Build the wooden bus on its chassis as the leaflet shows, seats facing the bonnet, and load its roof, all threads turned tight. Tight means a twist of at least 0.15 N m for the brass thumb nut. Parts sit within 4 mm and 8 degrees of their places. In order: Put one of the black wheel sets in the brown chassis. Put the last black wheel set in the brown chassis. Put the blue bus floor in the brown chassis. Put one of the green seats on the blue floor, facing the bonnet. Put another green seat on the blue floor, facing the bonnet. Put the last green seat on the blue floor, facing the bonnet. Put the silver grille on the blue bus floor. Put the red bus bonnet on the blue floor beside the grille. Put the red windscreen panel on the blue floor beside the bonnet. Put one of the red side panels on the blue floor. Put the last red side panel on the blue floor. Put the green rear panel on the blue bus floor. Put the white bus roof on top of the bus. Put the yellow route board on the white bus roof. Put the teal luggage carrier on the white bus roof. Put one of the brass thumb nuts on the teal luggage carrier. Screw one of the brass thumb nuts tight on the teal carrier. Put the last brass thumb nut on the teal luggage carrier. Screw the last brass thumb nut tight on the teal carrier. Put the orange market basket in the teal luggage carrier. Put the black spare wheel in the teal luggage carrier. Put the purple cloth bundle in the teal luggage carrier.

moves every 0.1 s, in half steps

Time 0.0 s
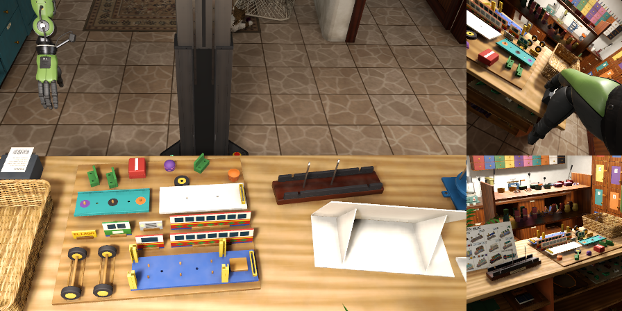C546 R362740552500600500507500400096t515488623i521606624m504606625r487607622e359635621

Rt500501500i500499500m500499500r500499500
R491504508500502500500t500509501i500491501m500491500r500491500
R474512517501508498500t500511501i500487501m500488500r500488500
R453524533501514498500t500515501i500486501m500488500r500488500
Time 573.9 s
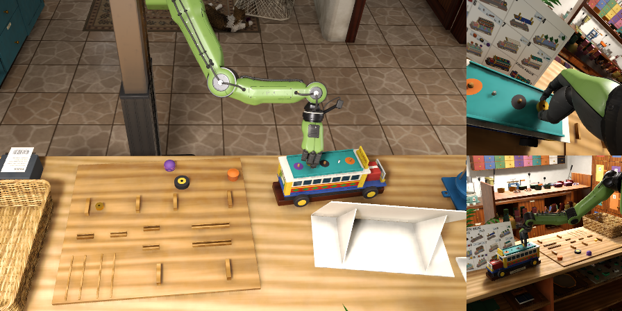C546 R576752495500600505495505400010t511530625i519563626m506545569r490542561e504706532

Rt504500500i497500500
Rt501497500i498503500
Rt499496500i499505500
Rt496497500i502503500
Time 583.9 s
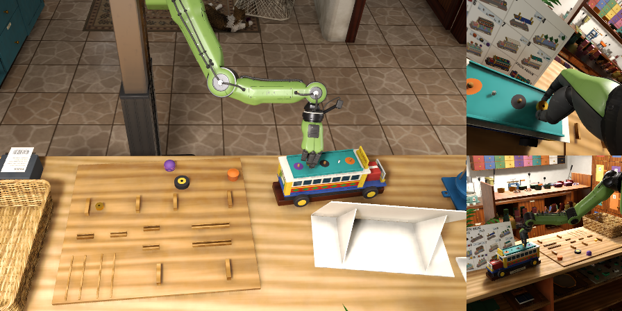C546 R576752495499600505495505400011t516529625i515565626m506545569r490542561e504706532

Rt497497500i503504500
Rt491499500i508501500
Rt486504500i513496500
Rt486507500i513493500
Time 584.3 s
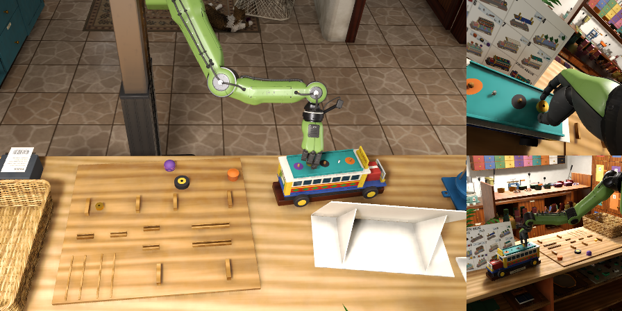C546 R576752495499600505495505400015t507526624i523567626m506545569r490542561e504706532

Rt493508500i508492500
Rt502510500i500491499
Rt508512499i494488497
Rt510512498i493488496
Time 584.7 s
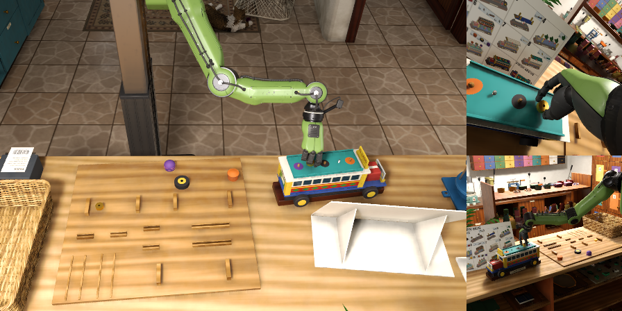C546 R576752495499600505495505400001t502535624i529558625m506545569r490542561e504706532

Rt511508499i495492497
Ri495492497
Rt511508499i495492497
Rt511509498i494492497
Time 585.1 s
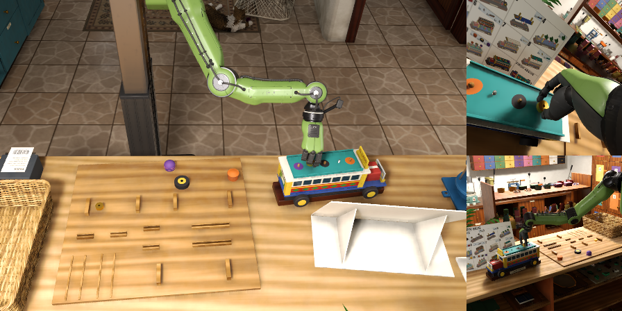C546 R576752495499600505495505400004t504533625i526559626m506545569r490542561e504706532

Rt512509497i494492496
Rt512510496i494491496
Rt512512496i495490496
Ri496489496
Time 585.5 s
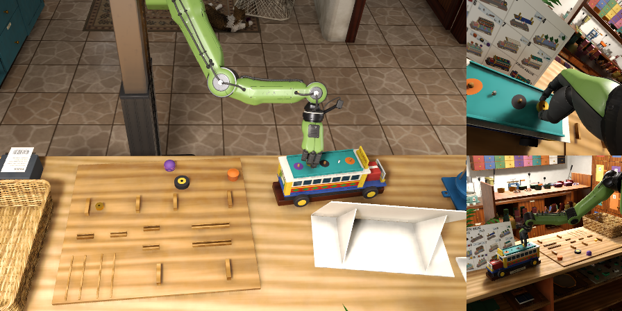C546 R576752495499600505495505400009t511530625i519563626m506545569r490542561e504706532

Rt508513496
Rt502498500i498502500
Rt500495499i499505500
Rt499496500i501504500
